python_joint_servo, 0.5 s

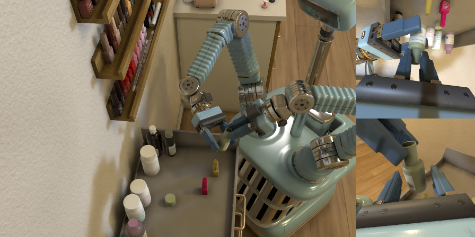R joints -43 4 -26 111 66 56 64, 435 38 151, 13 96 -25, 97 -7 24, 60. L joints -27 -14 14 109 -23 44 10, 412 45 204, 70 -42 -58, 54 84 4, 21. Torso joints 255. Camera 891 519 1101, -33 -54 -78, -80 59 -7
right.servo_j([-0.753, 0.074, -0.449, 1.932, 1.156, 0.976, 1.111])
right.gripper.move(0.060)
left.servo_j([-0.467, -0.240, 0.251, 1.898, -0.395, 0.765, 0.183])
left.gripper.move(0.021)
torso.move(0.255)

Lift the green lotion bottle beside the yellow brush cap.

right.servo_j([-0.752, 0.076, -0.449, 1.930, 1.156, 0.977, 1.111])
right.gripper.move(0.029)
left.gripper.move(0.000)
